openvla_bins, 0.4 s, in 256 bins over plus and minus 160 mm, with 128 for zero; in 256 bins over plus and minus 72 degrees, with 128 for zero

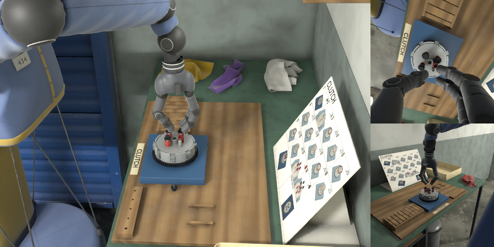R -23 4 1526, 5 86 51, 98 -15 16, 16, tips 0 -20 176, 15 18 178, -15 18 178. Base. Camera 1805, -3 -83 -56

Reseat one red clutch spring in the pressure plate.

133 136 136 113 152 156 27 128 128 128 128 128 128 128 128 128 128 128 128
